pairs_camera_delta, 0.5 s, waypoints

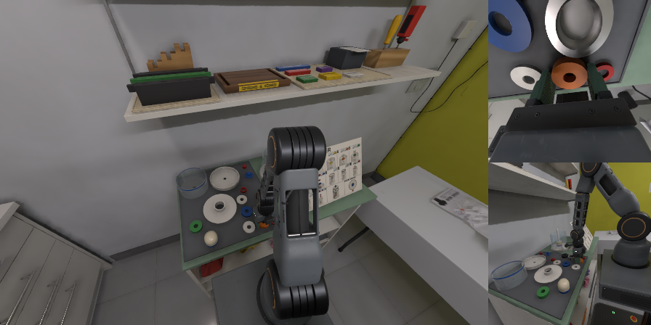R 91 273 760, 0 74 68, 95 -22 24, 55. Base. Camera 744, 0 -73 -68

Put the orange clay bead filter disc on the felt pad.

position x=+13 y=-123 z=-51 grip=-10 | base forward=+0 left=+0 turn_left=+0.0
